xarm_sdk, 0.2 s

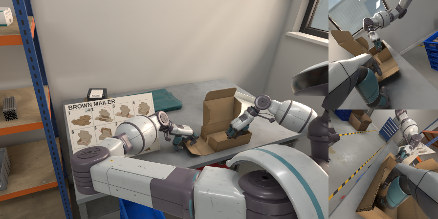R 681 -257 24, 21 2 -98, -4 100 1, 12, tips 21 35 153, 23 82 155, 8 54 93. L 700 30 15, 0 -24 -97, -5 97 -24, 24, tips 24 -27 134, 25 -90 136, 8 -54 93. Base. Camera -126 542 800, 79 -35 -51, -38 -92 6
right.set_servo_cartesian([681.0, -257.4, 24.0, 179.5, 12.0, -177.9])
right.set_gripper_position(89)
right.move_thumb(21.2, 35.2, 153.1)
right.move_index(22.9, 81.8, 154.7)
right.move_middle(8.1, 54.2, 92.6)
left.set_servo_cartesian([700.1, 29.7, 15.4, -166.1, -0.6, -177.1])
left.set_gripper_position(173)
left.move_thumb(24.4, -27.4, 133.8)
left.move_index(25.1, -89.6, 135.5)
left.move_middle(8.2, -54.4, 93.1)
base.move(0.0, 0.0, 0.0)

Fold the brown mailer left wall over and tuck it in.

right.set_servo_cartesian([680.7, -257.5, 7.0, 180.1, 11.4, -177.7])
right.set_gripper_position(163)
right.move_thumb(24.2, 30.1, 154.1)
right.move_index(21.9, 92.6, 156.6)
right.move_middle(8.0, 54.3, 92.5)
left.set_servo_cartesian([703.8, 6.6, 10.6, -165.2, -0.4, -176.4])
left.set_gripper_position(174)
left.move_thumb(24.4, -27.2, 133.7)
left.move_index(24.6, -89.4, 134.7)
left.move_middle(8.2, -54.4, 93.4)
